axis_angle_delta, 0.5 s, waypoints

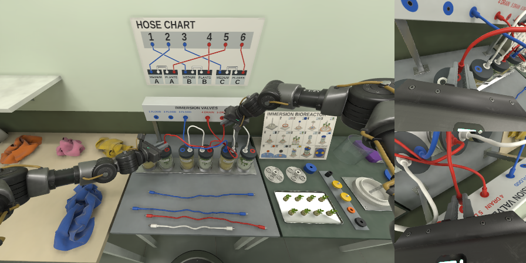R 692 -139 283, 39 43 -81, 2 88 47, 12. L 615 167 208, 76 -52 -38, -56 -83 1, 12. Base. Head 0 45. Camera 132 0 781, 71 0 -70, 0 -100 0

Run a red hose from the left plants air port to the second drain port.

right position: 2.2 0.0 -0.1; gripper: 0.0
left position: 0.0 0.0 -2.1; gripper: 0.0
base: 0.0 0.0 0.0
